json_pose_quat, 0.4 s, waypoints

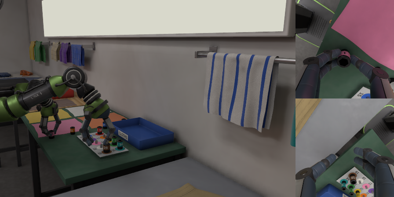R 389 -371 133, 0 0 -100, -77 64 0, 38, tips 0 -28 145, 12 27 146, -12 27 146. L 339 114 31, 0 -1 -100, 91 42 0, 17, tips 0 18 145, 12 -16 147, -12 -17 147. Base. Camera 41 -1241 487, 53 82 -21, 84 -54 0
{"right": {"position": [0.389, -0.371, 0.133], "rotation": [0.001, 0.422, -0.907, 0.001], "gripper": 0.038, "thumb": [0.000, -0.028, 0.145], "index": [0.012, 0.027, 0.146], "middle": [-0.012, 0.027, 0.146]}, "left": {"position": [0.339, 0.114, 0.031], "rotation": [0.001, 0.538, 0.843, -0.003], "gripper": 0.017, "thumb": [0.000, 0.018, 0.145], "index": [0.012, -0.016, 0.147], "middle": [-0.012, -0.017, 0.147]}, "base": [0.000, 0.000, 0.000]}

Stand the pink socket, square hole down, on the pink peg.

{"right": {"position": [0.388, -0.371, 0.133], "index": [0.012, 0.028, 0.146]}, "left": {"position": [0.339, 0.113, 0.070], "gripper": 0.002, "thumb": [0.000, 0.008, 0.141], "index": [0.012, -0.007, 0.144], "middle": [-0.012, -0.007, 0.144]}}
